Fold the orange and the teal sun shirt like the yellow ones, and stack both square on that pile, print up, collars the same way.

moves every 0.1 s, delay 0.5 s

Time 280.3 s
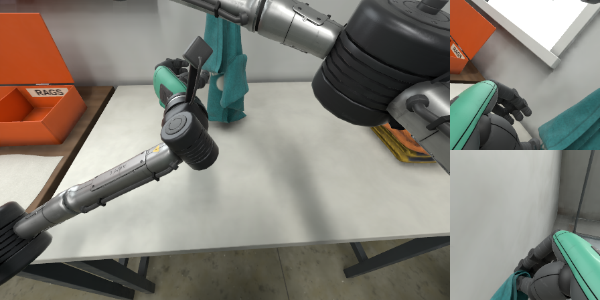C548 R498484370571514569510401510000t516539625i521553626m504549626r487547621l473549610e536519297 L484546351532519593593514465028t515474624i521432625m504430625r487429621l472426609e420576274 E496536

R499499499501500500500 L501500509500498500500
L501500510500498500500
L502500510500498500500
L502500509
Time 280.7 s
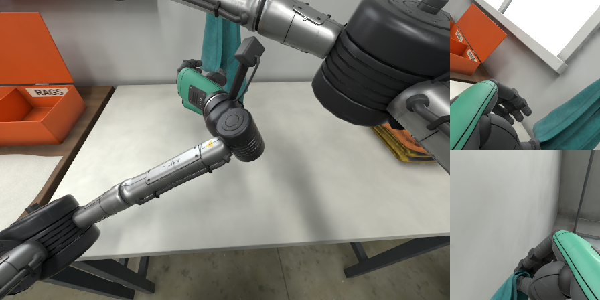C548 R498484370571514569510401510000t516539625i521553626m504549626r487547621l473549610e536519297 L491547353518518597597514480033t515477624i521429626m504429625r487429621l472426609e435577277 E496536

L501500509500498500500
L501500509
L501499509500498500500
L501499509500498500500
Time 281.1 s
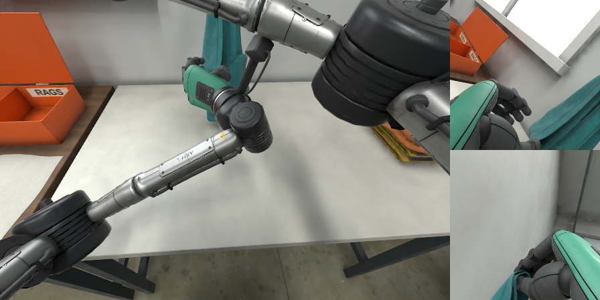C548 R498484370571513569510401509000t516539625i521553626m504549626r487547621l473549610e536519297 L492547358514518597598514483033t515477624i521429626m504429625r487429621l472426609e438576279 E496536

L502500509500498500500
L502500508
L501500505500499500500
hold
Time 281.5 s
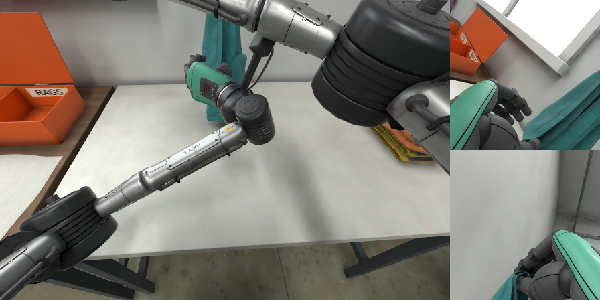C548 R498484370571513569510401509000t516539625i521553626m504549626r487547621l473549610e536519297 L492547362512518598598514486033t515477624i521429626m504429625r487429621l472426609e441575280 E496536

hold
hold
hold
hold
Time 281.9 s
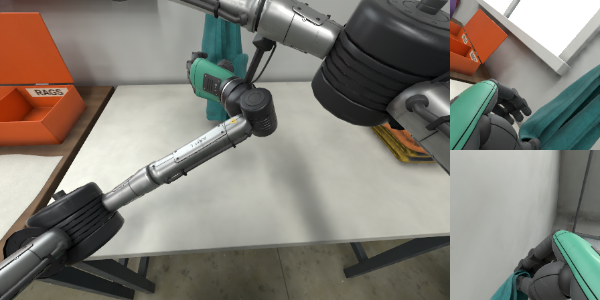C548 R498484370571513569510401509000t516539625i521553626m504549626r487547621l473549610e536519297 L492547365510518598598514488033t515477624i521429626m504429625r487429621l472426609e443573280 E496536

hold
hold
hold
hold
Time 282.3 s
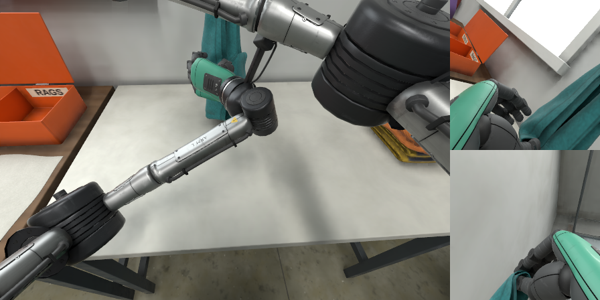C548 R498484370571513569510401509000t516539625i521553626m504549626r487547621l473549610e536519297 L492547365509518598598514488033t515477624i521429626m504429625r487429621l472426609e443573280 E496536

hold
L501499502500498500500
L502499504500496500500e507493505
L503498505501496500500
L502499506500496500500
L500499506500497499500
L498499506
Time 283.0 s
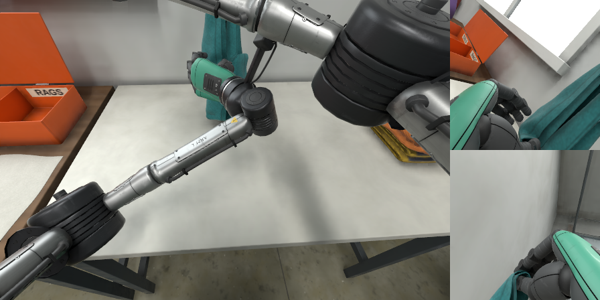C548 R498484370571513569510401509000t516539625i521553626m504549626r487547621l473549610e536519297 L493547366508518598598514489033t515477624i521429626m504429625r487429621l472426609e444573281 E496536

L497499506500500500500
L498500505
L499500503
hold
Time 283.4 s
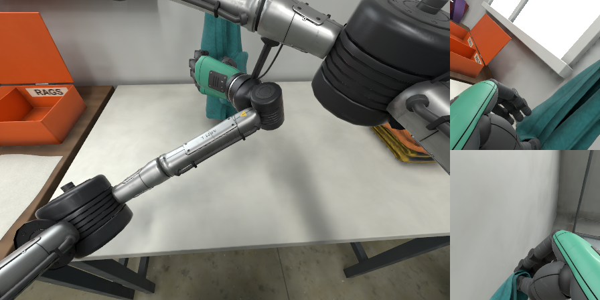C548 R498484370571513569510401509000t516539625i521553626m504549626r487547621l473549610e536519297 L493547368503517598599514495033t515477624i521429626m504429625r487429621l472426609e447570282 E496536

hold
hold
hold
hold
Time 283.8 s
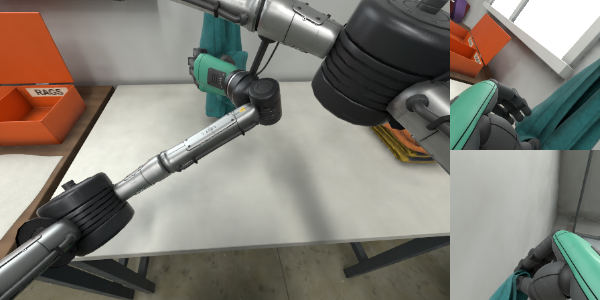C548 R498484370571513569510401509000t516539625i521553626m504549626r487547621l473549610e536519297 L492547370503517598599514495033t515477624i521429626m504429625r487429621l472426609e448570283 E496536

hold
hold
hold
hold
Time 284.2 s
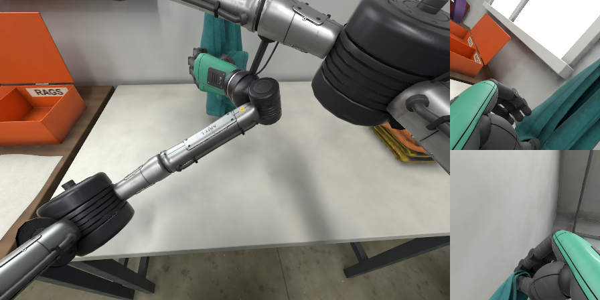C548 R498484370571513569510401509000t516539625i521553626m504549626r487547621l473549610e536519297 L492547370503517598599514495033t515477624i521429626m504429625r487429621l472426609e448570283 E496536

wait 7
Lm500499500r500499500l500499500
L500499496t500506500i500494500m500493500r500494500l500494500
L501499493500499500500t500509500i500491500m500490500r500491500l501492500
L501500492500498500500r500492500
L501500492500498500500l500496500
L501499492
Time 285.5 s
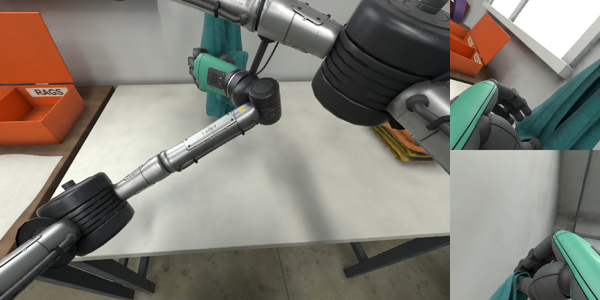C548 R498484370571513569510401509000t516539625i521553626m504549626r487547621l473549610e536519297 L492547370503517598599514495033t515477624i521429626m504429625r487429621l472426609e448570283 E496536

L501499493500498500500
L501499493e500497502
L502499492500499500500e498496503
L501499492500498500500e499498501
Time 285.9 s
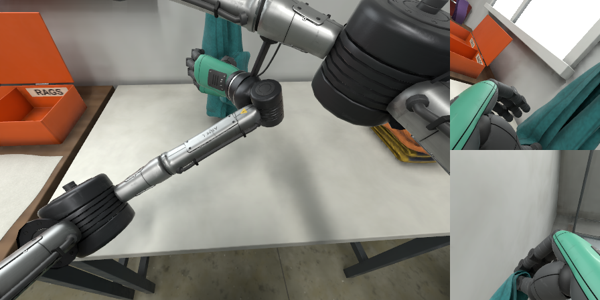C548 R498483370571513569510401509000t516539625i521553626m504549626r487547621l473549610e536519297 L492547368501517598599514496050t515485624i521421626m504420625r487420621l473419609e448571282 E496536

L501500493e501499500
L502499495e500498501
L503499496e499496503
L503500497
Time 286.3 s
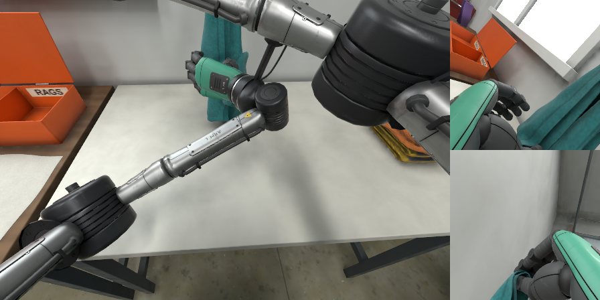C548 R498484370571513569510401509000t516539625i521553626m504549626r487547621l473549610e536519297 L493547365499517598599514499051t515486624i521420626m504419625r487419621l472418609e448570282 E496536

R500499500 L503499498
L504499498
L504499499e501494503
L502499502e498491505
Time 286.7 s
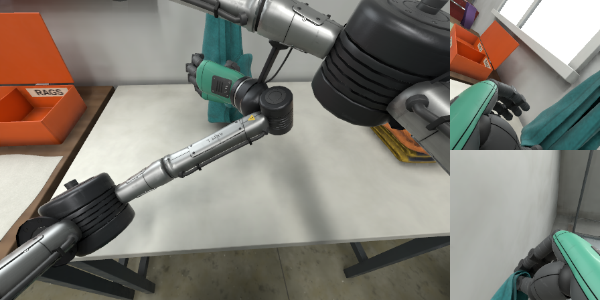C548 R498484370571513569510401509000t516539625i521553626m504549626r487547621l473549610e536519297 L493547362497518598599514500051t515486624i521420626m504419625r487419621l472418609e448569283 E496536

L500500505e498492505
L499500507e499493504
L500499507e499492504
L500499507e499492504
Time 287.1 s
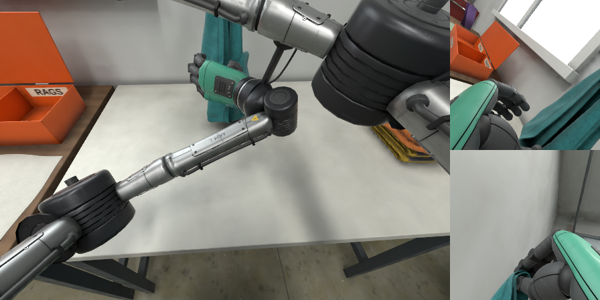C548 R498483370571513569510401509000t516539625i521553626m504549626r487547621l473549610e536519297 L495547361498518598599514500051t515486624i521420626m504419625r487419621l472418609e449568284 E496536

L500500506e499493503
L499499507
L499499507
L500500507
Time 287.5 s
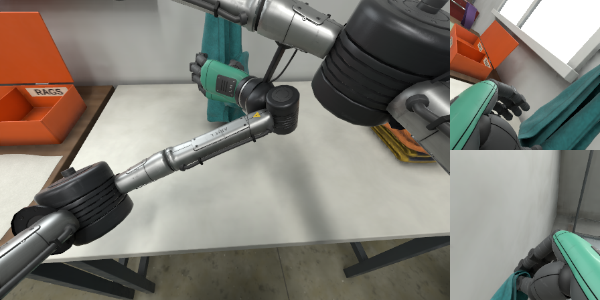C548 R498483370571513569510401509000t516539625i521553626m504549626r487547621l473549610e536519297 L495547364497517598599514500051t515486624i521420626m504419625r487419621l472418609e448564286 E496536

L501500507e501493504
L500499507e499490505
L499499507e499491504
L500499506e500492503
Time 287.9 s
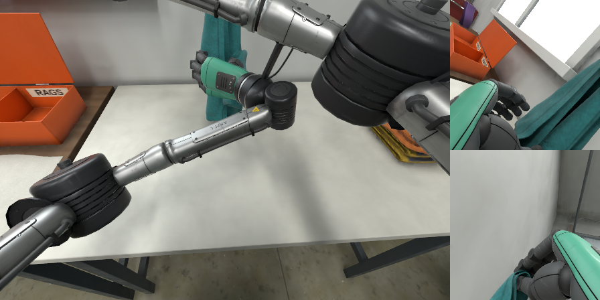C548 R498484370571513569510401509000t516539625i521553626m504549626r487547621l473549610e536519297 L495547367497517598599514500051t515486624i521420626m504419625r487419621l472418609e448562287 E496536

L500499506e501493503
L500500507e501493503
L500500507e501493503
hold
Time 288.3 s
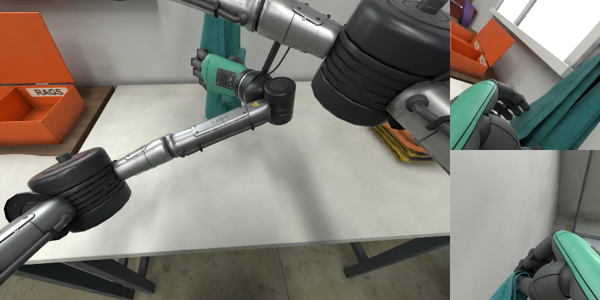C548 R498484370571513569510401509000t516539625i521553626m504549626r487547621l473549610e536519297 L495547370497518598599514500051t515486624i521420626m504419625r487419621l472418609e448559288 E496536

hold
hold
hold
L500499500
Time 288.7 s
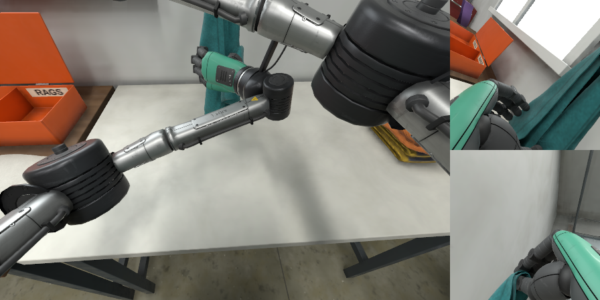C548 R498484370571513569510401509000t516539625i521553626m504549626r487547621l473549610e536519297 L495547373497517598599514500051t515486624i521420626m504419625r487419621l472418609e448556289 E496536

hold
hold
hold
hold
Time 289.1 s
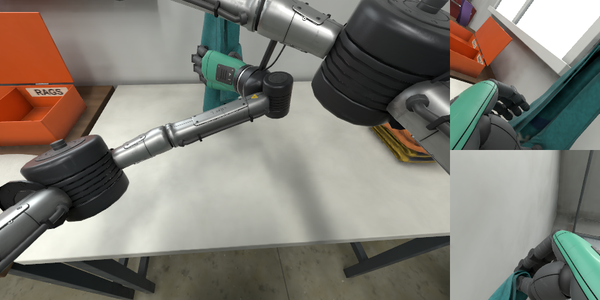C548 R498483370571513569510401509000t516539625i521553626m504549626r487547621l473549610e536519297 L495547374498518598599514500051t515486624i521420626m504419625r487419621l472418609e448556289 E496536

hold
hold
hold
hold
